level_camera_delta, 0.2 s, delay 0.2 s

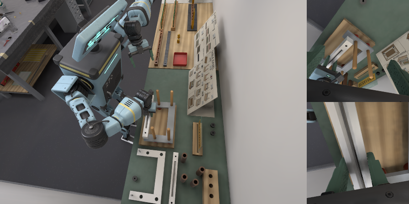R -118 928 473, 0 100 0, 99 0 -13, 32. L -129 712 728, 14 97 -22, 93 -5 36, 110. Base. Camera 1084, -8 85 52, 100 9 0

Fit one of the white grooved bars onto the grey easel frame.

R500504500500500500468 L500500500 B500500500
